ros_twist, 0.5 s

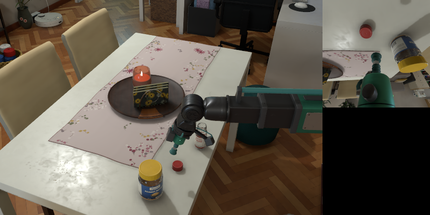R 709 197 845, 26 9 -96, -31 95 0, 40. Camera 453 943 1607, 30 -75 -59, -93 -37 0

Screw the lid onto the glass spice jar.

twist: {linear: {x: -0.015, y: -0.045, z: -0.095}, angular: {x: -0.35, y: 0.38, z: 1.54}}
gripper: {position: 0.040}
